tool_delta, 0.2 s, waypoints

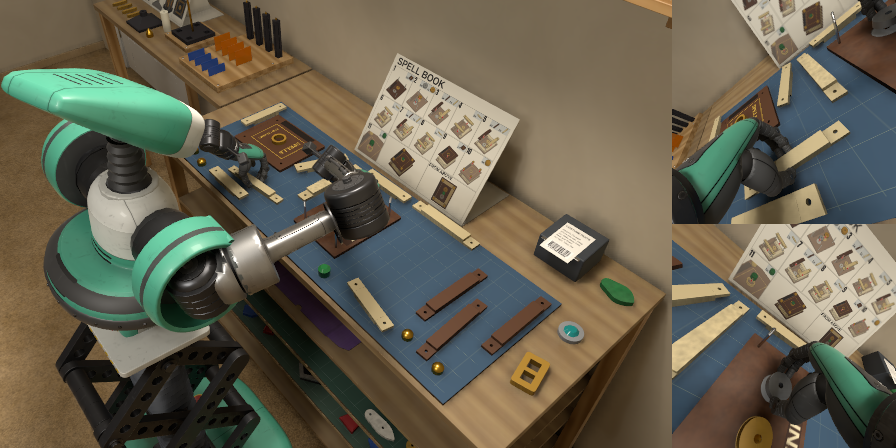R 55 1034 1142, -1 100 0, 77 0 63, 36, tips 15 21 124, 24 72 125, 6 72 125, -10 43 56, -22 42 51. L -223 1055 1260, 0 100 0, -71 0 -71, 19, tips 15 -29 124, 23 -64 125, 7 -64 125, -10 -42 57, -22 -41 51. Base. Camera 1081, 0 70 72, 100 0 0

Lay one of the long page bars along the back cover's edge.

R500500500500500500485t501511498i500496499m500495499r500499500l500500500 L500500500500500500485t501491498i499505499m499505498r500500500l500500500 B500500500
